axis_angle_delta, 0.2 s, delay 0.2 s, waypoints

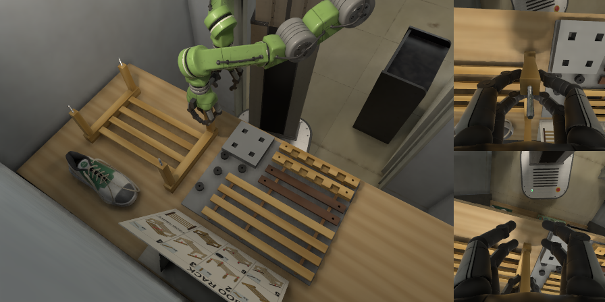R 222 -157 145, 0 0 -100, 0 100 0, 42, tips 18 -29 147, 18 29 147, -18 29 147, -18 -28 147. L 381 -178 137, 1 0 -100, 28 96 1, 19, tips 18 18 146, 18 -17 146, -18 -7 143, -18 7 143. Base. Camera 953 109 1024, -46 -18 -87, -29 96 -4

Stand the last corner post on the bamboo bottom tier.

right position: 0.0 0.0 0.0; rotation: -0.59 0.81 -0.04 0.3; gripper: 4.3; index: 0.0 0.1 0.0; middle: 0.0 0.0 0.0; ring: 0.0 0.0 0.0
left position: 0.0 0.0 -0.6; rotation: 0.33 0.54 -0.77 0.7; gripper: 1.4; thumb: 0.0 0.0 0.0; index: 0.0 0.1 -0.1; middle: 0.0 0.0 0.0; ring: 0.0 0.0 0.0
base: -0.1 0.0 0.0
